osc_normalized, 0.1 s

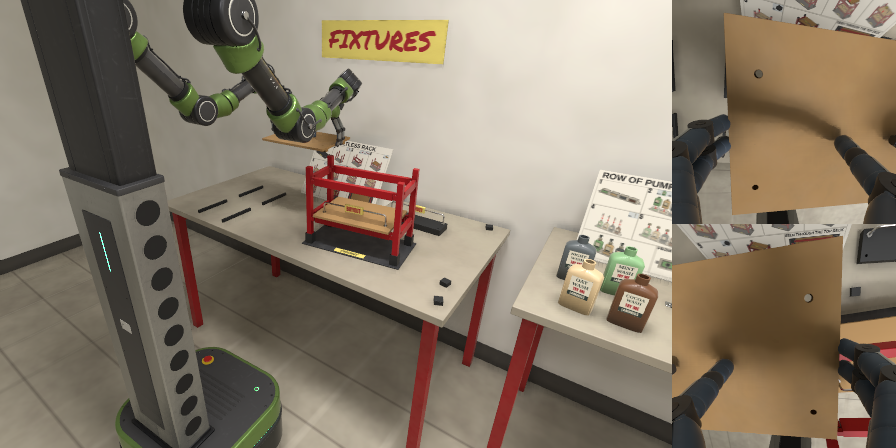R 685 -94 1099, 5 14 -99, 0 -99 -14, 100, tips 0 -59 146, 12 58 146, -12 58 147. L 684 96 1101, 5 -14 -99, 0 -99 14, 100, tips 0 59 145, 12 -58 146, -12 -58 147. Base. Camera -595 -944 1477, 76 48 -44, 54 -84 1

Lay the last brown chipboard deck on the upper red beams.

[0.000, 0.000, 0.000, 0.000, 0.000, 0.000, -0.35, 0.000, 0.000, 0.000, 0.000, 0.000, 0.000, 0.000, 0.000, 0.000, 0.000, 0.000, 0.000, 0.000, 0.000, 0.000, -0.34, 0.000, 0.000, 0.000, 0.000, 0.000, 0.000, 0.000, 0.000, 0.000, -0.065, -0.188, 0.012]
